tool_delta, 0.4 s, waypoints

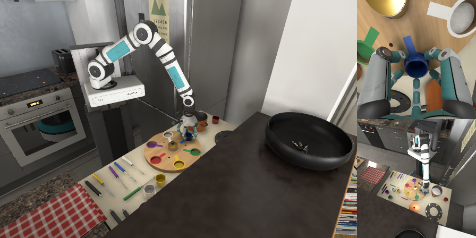R 62 757 967, 0 100 -1, 44 1 90, 67, tips 0 -42 146, 39 -13 146, 24 33 147, -24 33 146, -39 -13 146. Base. Camera 809, 0 55 83, 100 0 0

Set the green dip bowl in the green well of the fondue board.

R492467461499501500516t500493500i508497500m504507500r496507500l493498500
